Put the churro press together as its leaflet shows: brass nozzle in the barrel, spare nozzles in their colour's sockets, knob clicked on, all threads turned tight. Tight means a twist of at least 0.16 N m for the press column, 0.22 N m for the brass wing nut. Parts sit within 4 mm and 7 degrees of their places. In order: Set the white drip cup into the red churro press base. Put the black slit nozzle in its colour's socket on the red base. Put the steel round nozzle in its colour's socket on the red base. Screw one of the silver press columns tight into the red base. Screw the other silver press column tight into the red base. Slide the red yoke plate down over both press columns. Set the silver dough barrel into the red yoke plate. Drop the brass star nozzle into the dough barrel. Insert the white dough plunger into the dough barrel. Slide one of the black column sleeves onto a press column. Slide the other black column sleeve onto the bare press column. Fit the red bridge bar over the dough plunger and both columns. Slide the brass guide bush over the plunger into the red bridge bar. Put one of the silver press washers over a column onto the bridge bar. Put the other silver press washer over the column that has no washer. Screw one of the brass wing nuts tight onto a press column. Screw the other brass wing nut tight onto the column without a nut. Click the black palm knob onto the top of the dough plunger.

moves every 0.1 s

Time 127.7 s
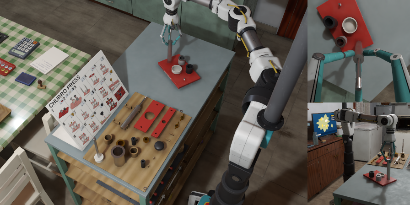C552 R525823608500600500410500543024t500482700i516509700m484509700e599744556

R501499498500476500500t500499499i502501499m498501499e496500499
R501498498500455500500t500498500i502501500
R501498498500438500500t500497500i503502500m497502500
R501498498500430500500t500497500i502501500
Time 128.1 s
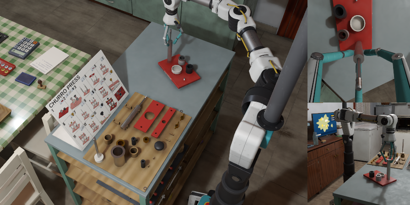C552 R525823608500600500400500496030t500479699i519511699m481511699e599743556

R501499498500428500500t500498500
R501499498500427500500
R501499498500427500500
R500498498500427500500
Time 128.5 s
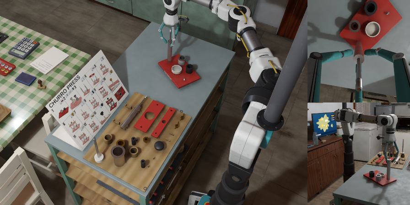C552 R525824608500600500434500425032t500478699i519511699m480511699e599744556

R501498498500427500500
R500498497500427500500
R501498497500427501500
R501498498500427501500e498501499
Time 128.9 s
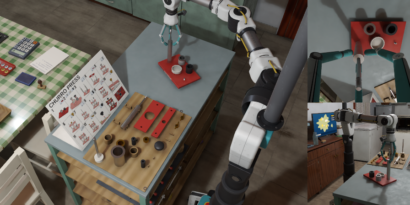C552 R525823608500600500510500401032t500478699i519511699m480511699e599745556

R501498498500427500500
R501498498501427500500
R500498498501427500500
R500498498500427501500
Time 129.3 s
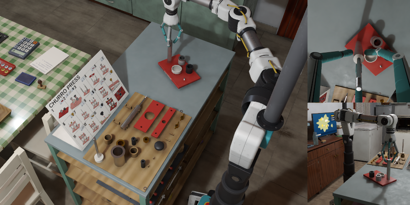C552 R525823608500600500579500439032t500478699i519511699m480511699e599745556

R501498498500427500500
R501499498500427500500
R501499498500427500500
R500499498500427500500
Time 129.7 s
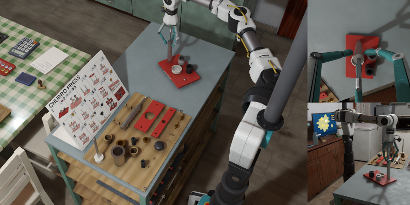C552 R525824608500600500599500516032t500478699i519511699m480511699e599745556

R501498498500427500500
R501498498500426501500e498501499
R501498498500426501500
R501498498500427501500
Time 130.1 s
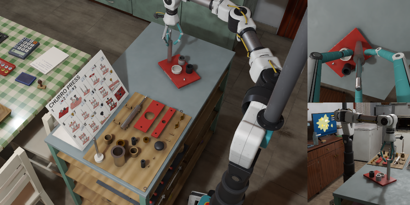C552 R525823608500600500555500583032t500478699i519511699m480511699e599745556

R500498498501427500500
R500498498501427500500
R500498498500427500500
R501499497500431500500t500502500i498499500m502499500
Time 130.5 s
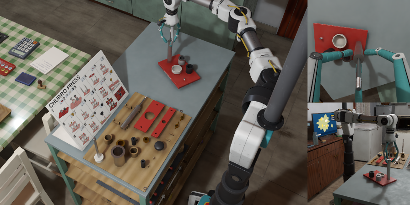C552 R525823608500600500477500597032t500478699i519511699m480511699e599746556

R501499497500449500500t500504500i496498500m504498500
R501499498500470500500t500504500m504498500
R501498498500487500500t500504500i496498500m504498500
R500498498500494500500t500504500i496498500m504497500
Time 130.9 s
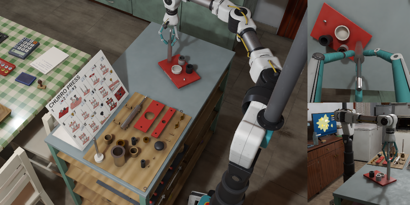C552 R525824608500600500444500583023t500482699i516510700m484509700e599746556

Rt500501500i499499500m501499500
R500498498500501500500t500504498i494496497m507496497
R501498498500522500500t500509496i488492495m514493494
R501498498500544500500t500512496i485491494m517492494
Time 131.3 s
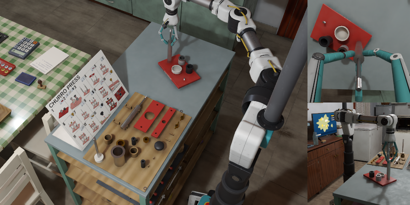C552 R525824608500600500453500588021t500483698i515508699m486509699e599746556

R501498498500563500500
R501498498500570500500m514491495
R500498498500573500500
R500498498500574500500i484493495
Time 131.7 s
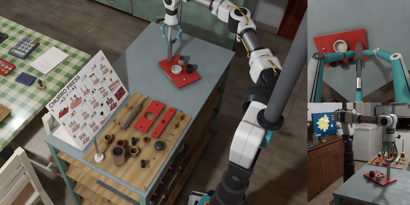C552 R525824608500600500527500596021t500484698i515508699m486509699e599747556

R501498498500574500500
R501498498500574500500
R501498498500574500500
R501498498500574500500
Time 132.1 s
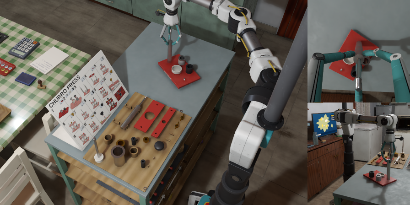C552 R525824608500600500589501545021t500484698i515508699m486508699e600747556

R501498498500574500500
R501498498500574500500
R501498498500574500500
R501498498500574500500
